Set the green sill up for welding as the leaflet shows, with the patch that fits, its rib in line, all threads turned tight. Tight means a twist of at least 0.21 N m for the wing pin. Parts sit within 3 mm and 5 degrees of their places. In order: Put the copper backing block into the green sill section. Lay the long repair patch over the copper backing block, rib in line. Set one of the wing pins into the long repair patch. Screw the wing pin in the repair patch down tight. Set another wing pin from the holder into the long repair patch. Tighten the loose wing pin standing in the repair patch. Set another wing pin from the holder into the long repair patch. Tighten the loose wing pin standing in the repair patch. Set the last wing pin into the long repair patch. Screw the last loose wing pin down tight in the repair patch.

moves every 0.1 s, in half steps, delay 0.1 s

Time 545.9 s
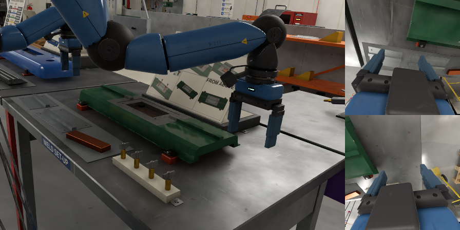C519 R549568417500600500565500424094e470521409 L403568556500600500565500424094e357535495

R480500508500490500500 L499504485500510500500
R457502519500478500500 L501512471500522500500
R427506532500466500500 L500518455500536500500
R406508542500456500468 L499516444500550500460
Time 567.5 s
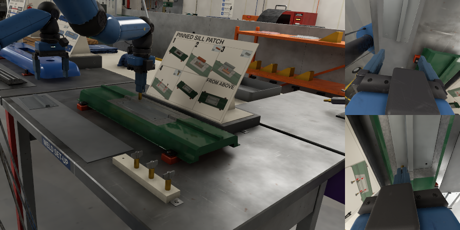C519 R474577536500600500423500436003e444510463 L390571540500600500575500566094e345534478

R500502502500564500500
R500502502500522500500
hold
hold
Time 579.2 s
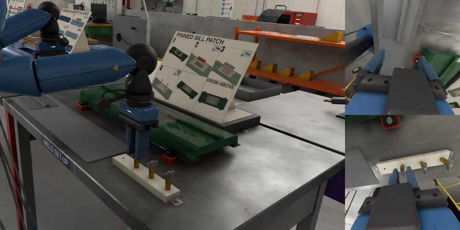C519 R484588424500600500566500425024e408534400 L390571540500600500575500566094e345534478

hold
hold
hold
hold
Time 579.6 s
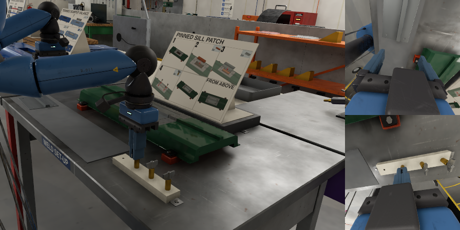C519 R483589424500600500566500425003e407534400 L390571540500600500575500566094e345534478

hold
R500478500
R500454502
R503434505
R505424515
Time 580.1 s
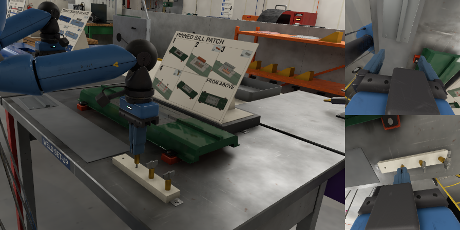C519 R484582425500600500566500425003e409534401 L390571540500600500575500566094e345534478

R514436546
R522456581
R529478603
R533494613
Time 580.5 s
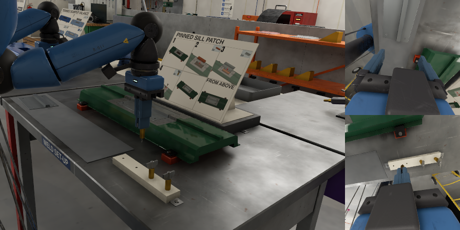C519 R486570434500600499566499425003e417535403 L390571540500600500575500566094e345534478

R534500617
R532500616
R533500614
R532500616
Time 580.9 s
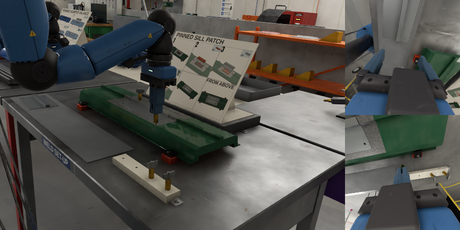C519 R493570459500600499566499425003e433534413 L390571541500600500575500566094e345534478

R532500616
R533500614
R534500611
R530500601
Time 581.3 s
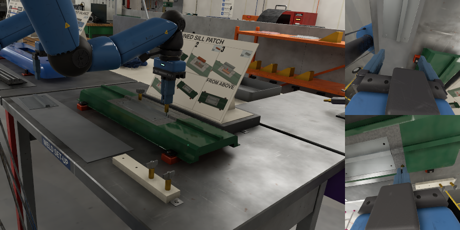C519 R500570484500600499566500425003e446528429 L390571540500600500575500566094e345534478

R520506572
R511514540
R505510514
R501502502
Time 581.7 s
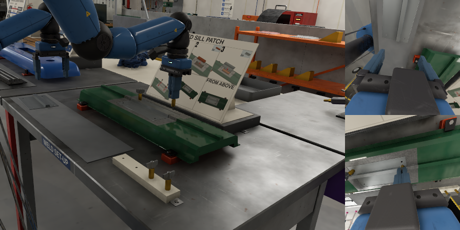C519 R505572501500600499566500425003e453521441 L390571541500600500575500566094e345534478

hold
hold
hold
hold
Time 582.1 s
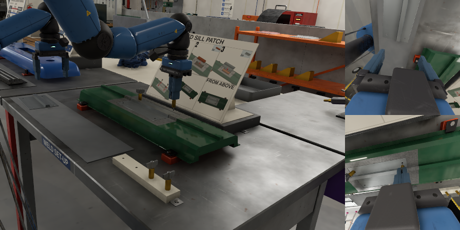C519 R505572501500600500566500425003e453521441 L390571540500600500575500566094e345534478

hold
hold
R500506500
R498514500
